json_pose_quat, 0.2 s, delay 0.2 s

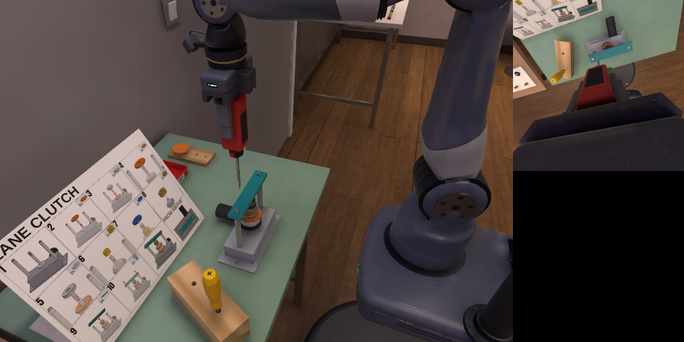R 456 85 1177, -1 0 -100, 2 -100 0, 42. Base. Camera 181 584 1533, 32 -70 -64, -92 -40 -3
{"arm": {"position": [0.456, 0.085, 1.177], "rotation": [0.001, -1.000, -0.011, 0.007], "gripper": 0.042}, "base": [0.000, 0.000, 0.000]}

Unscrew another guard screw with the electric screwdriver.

{"arm": {"position": [0.457, 0.002, 1.154], "rotation": [0.000, -1.000, -0.011, 0.008], "gripper": 0.032}}
